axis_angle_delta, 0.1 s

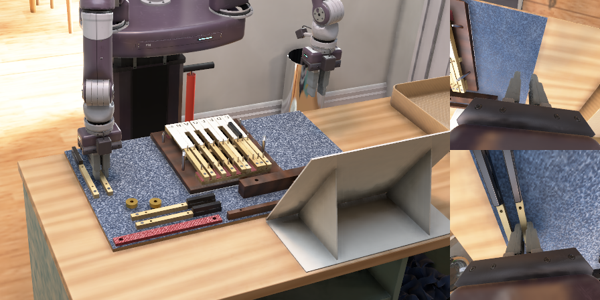R 410 -310 887, 0 0 -100, 0 100 0, 11. L 393 296 1008, 0 0 -100, 1 100 0, 21. Base. Camera 1899 -732 1919, -76 39 -53, 42 91 6

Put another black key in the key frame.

right position: 0.0 0.0 1.6; rotation: -0.30 -0.95 -0.02 0.1; gripper: 0.0
left position: 0.0 0.0 0.0
base: 0.0 0.0 0.0
